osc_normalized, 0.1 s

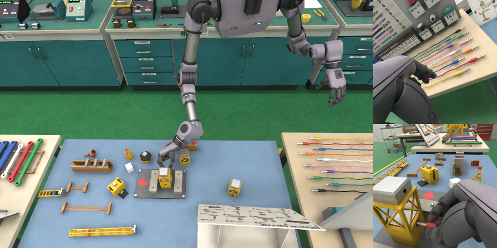R 487 -515 785, 59 -19 -79, -31 -95 0, 8, tips 14 35 124, 21 57 126, 5 58 125, -12 43 56, -28 40 51. L 396 329 968, 0 0 -100, -100 0 0, 96, tips 15 12 123, 26 -105 124, 5 -106 125, -16 -106 122, -40 -102 103. Base. Camera 1028 -508 1802, -61 12 -79, 24 97 -4

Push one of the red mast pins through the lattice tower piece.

[0.015, -0.004, 0.000, 0.000, 0.000, 0.000, 1.00, 0.000, 0.000, 0.000, 0.000, 0.000, 0.000, 0.000, 0.000, 0.000, 0.000, 0.000, 0.000, 0.000, 0.000, 0.000, 0.000, 0.000, 0.000, 0.000, 0.000, 0.000, -1.00, 0.000, 0.000, 0.000, 0.000, 0.000, 0.000, 0.000, 0.000, 0.000, 0.000, 0.000, 0.000, 0.000, 0.000, 0.000, 0.000, 0.000, 0.000]
